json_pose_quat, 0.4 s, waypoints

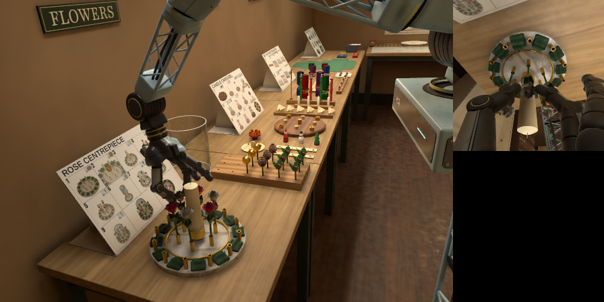R 754 -26 158, -25 11 -96, -46 -89 2, 27, tips 0 -27 175, 30 108 169, 0 23 178, -30 108 170. Camera 377 817 692, 23 -88 -41, -97 -22 -7
{"arm": {"position": [0.754, -0.026, 0.158], "rotation": [0.022, -0.962, 0.239, 0.133], "gripper": 0.027, "thumb": [0.000, -0.027, 0.175], "index": [0.030, 0.108, 0.169], "middle": [0.000, 0.023, 0.178], "ring": [-0.030, 0.108, 0.170]}}

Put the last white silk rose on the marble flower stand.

{"arm": {"position": [0.754, -0.027, 0.159], "gripper": 0.030, "thumb": [0.000, -0.029, 0.176], "middle": [0.000, 0.026, 0.178], "ring": [-0.030, 0.108, 0.169]}}
